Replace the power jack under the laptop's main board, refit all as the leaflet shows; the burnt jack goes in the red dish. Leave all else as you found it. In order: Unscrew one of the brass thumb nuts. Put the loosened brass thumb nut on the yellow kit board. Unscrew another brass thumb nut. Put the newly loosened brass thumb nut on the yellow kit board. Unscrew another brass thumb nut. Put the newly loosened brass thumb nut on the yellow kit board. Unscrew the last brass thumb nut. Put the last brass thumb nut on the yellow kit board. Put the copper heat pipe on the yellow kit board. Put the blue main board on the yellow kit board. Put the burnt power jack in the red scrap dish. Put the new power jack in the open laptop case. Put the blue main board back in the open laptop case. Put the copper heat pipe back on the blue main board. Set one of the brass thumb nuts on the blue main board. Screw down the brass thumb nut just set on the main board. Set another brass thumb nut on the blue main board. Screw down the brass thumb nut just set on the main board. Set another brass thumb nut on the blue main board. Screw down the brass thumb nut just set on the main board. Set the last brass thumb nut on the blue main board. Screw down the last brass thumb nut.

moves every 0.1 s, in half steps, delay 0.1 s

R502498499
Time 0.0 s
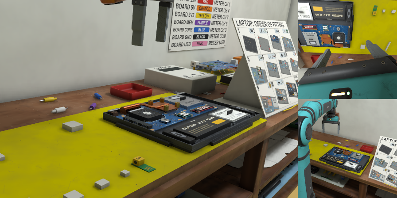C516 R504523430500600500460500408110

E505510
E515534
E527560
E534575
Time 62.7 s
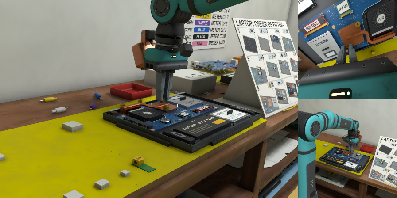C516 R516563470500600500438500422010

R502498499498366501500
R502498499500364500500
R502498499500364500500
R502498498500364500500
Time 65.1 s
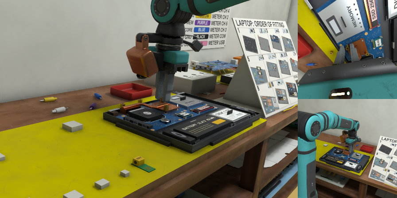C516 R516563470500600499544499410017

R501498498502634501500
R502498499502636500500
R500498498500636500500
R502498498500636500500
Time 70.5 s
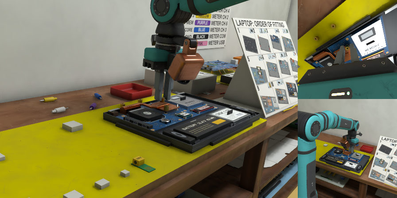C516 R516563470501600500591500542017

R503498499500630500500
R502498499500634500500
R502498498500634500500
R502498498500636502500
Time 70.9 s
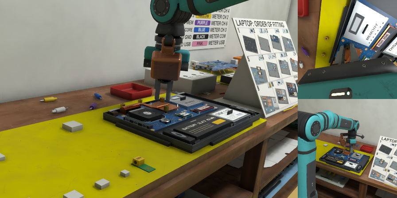C516 R516563470501600500596499473017

R501498497501636502500
R502498499501636502500
R501498499501636499500
R501498498501636498500
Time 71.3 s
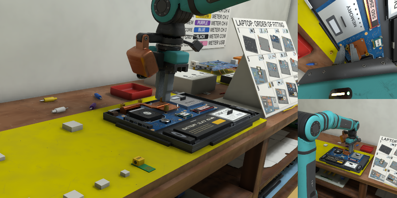C516 R516563470500600500544500410017

R501498498500636500500
R500496498500634500500
R502496498500634500500
R501498498502634499500
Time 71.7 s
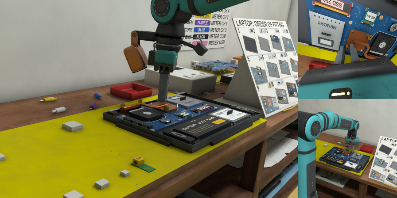C516 R516563470500600499463500407017

R502498499502636499500
R502498499503636500500
R501498498500636500500
R501498498500636500500
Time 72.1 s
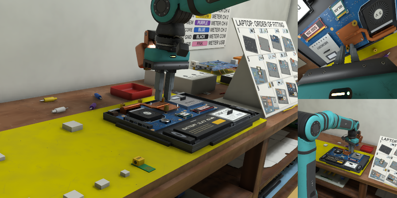C516 R516563470500600500406500465017

R501498498500636500500
R500498498502636500500
R502498498502634500500
R501496497500610500500
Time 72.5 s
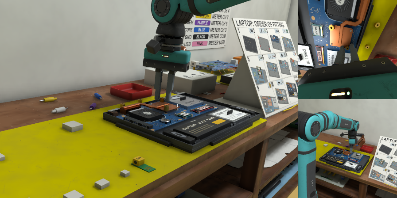C516 R516563470500600500411500546017

R502498499500566500500
hold
hold
R501498498500500500483
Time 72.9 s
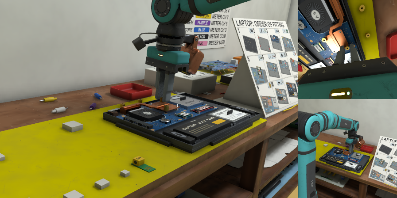C516 R516563470500600500436500577017

hold
hold
hold
R501496498500474500500
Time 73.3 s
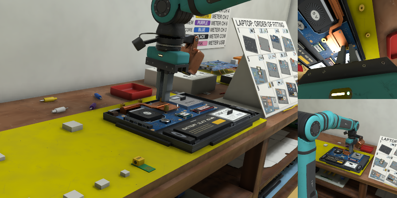C516 R516563470500600500435500576011

R501496498500430500500
R501496499500390500500
R502496499500372500500
R501496497500366500500
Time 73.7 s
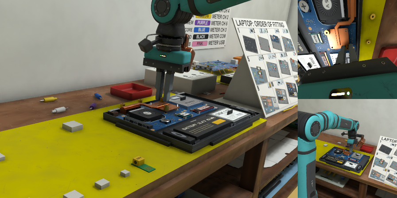C516 R516563470500600500402500522011

R501496497500366500500
R502496498500364500500
R502496498500364500500
R502496499500364500500
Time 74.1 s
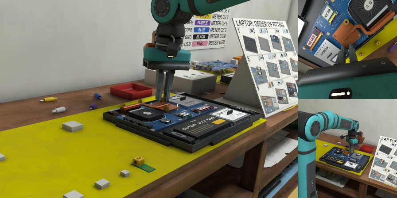C516 R516563470500600500413500451011

R501496498500364500500
R501496498500364500500
R502496499500364500500
R502496499500366500500
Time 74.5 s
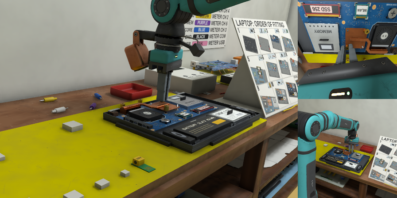C516 R516563470500600500478500402011

R502496500500366500500
R502496500500364500500
R502496498500364500500
R503496499500364500500
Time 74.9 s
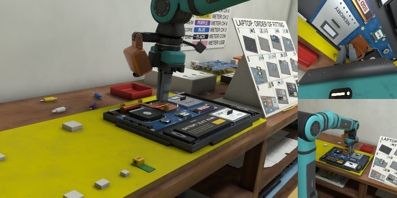C516 R516563470500600500557500418011

R503496500500364500500
R503496500500364500500
R503496501500364500500
R502496499500366500500
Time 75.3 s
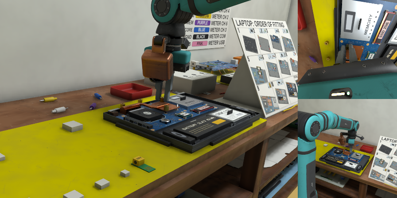C516 R516563470500600500600500498011

R502496500500366500500
R502496500502390500500
R502496501502434501500
hold
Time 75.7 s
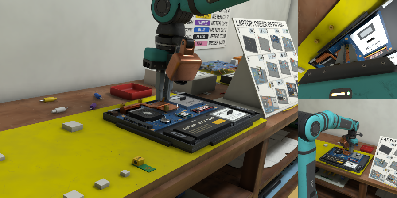C516 R516563470500600500585500553011

hold
hold
R501498498500500500500
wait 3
R501498498500500500510
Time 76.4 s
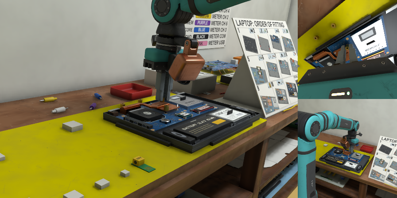C516 R516563470500600500583500555011

R501498498500500500506
R501498498500504500500
R501496498500536500500
R502496501501576498500
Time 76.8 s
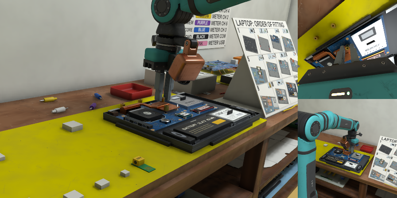C516 R516563470500600500586500551017

R502496501501610498500
R500498500500626500500
R500498498500632500500
R502498498500634500500
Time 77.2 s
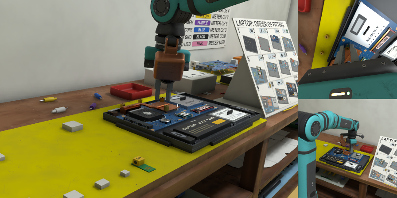C516 R516563470500600500598500481017

R502498498500636500500
R502498499501636502500
R502498499501636502500
R501498499500636500500
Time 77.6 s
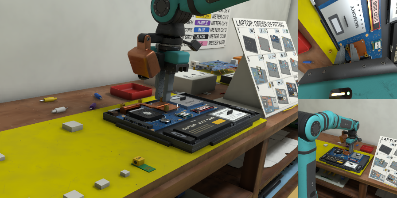C516 R516563470500600500542500409017

R501498498500636500500
R501498498500636500500
R500496498502634500500
R502496498502634500500
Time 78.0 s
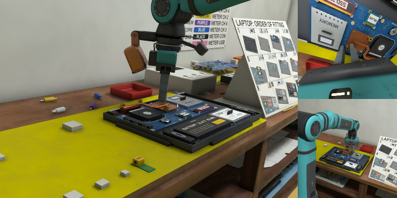C516 R516563470500600500471500404017

R501496498500636500500
R501498497500636500500
R502498499500636500500
R501498498501636498500
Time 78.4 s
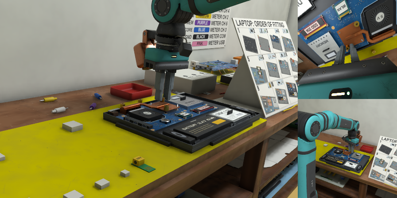C516 R516563470500600500406500467017

R501498498500636500500
R500498498500636500500
R500498498500634500500
R502498500500634498500
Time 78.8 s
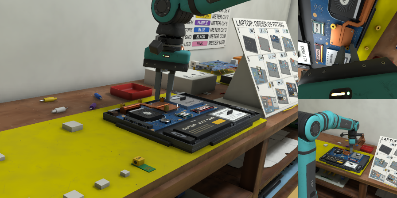C516 R516563470500600500408500539017

R502498499500634500500
R502498499500636500500
R501496499500606500500
R501498498500562500500
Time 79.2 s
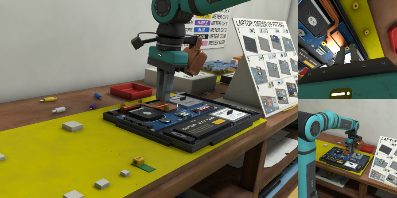C516 R516563470500600500463500593017

hold
R501498498500504500483
hold
hold
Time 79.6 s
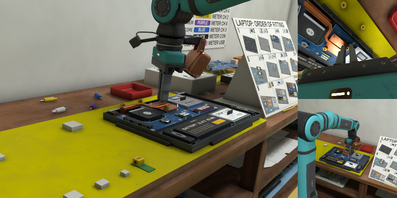C516 R516563470500600500472500596011

hold
hold
R501496498500472500500
R501496498500426500500
R501496498500388500500
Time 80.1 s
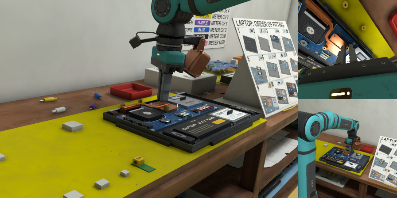C516 R516563470500600500456500590011

R501496498500370500500
R501496498500366500500
R501496499500364500500
R501496497501364502500
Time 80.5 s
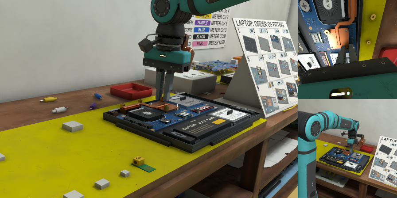C516 R516563470500600500405501530011

R501496497501364502500
R502494498500364502500
R502494498500364500500
R503494499500366500500
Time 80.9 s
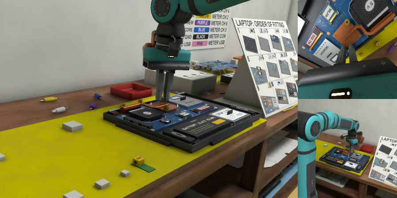C516 R516563470500600500414500449010

R501494498500366500500
R501494499500364500500
R502494499500364500500
R502494499500364500500
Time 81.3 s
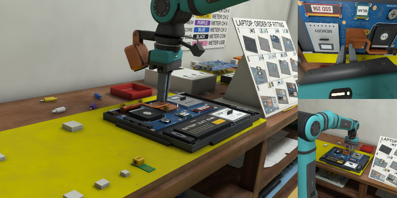C516 R516563470500600500480500402010

R502494500500364500500
R502494498500364500500
R502492498500366500500
R503492499500366500500
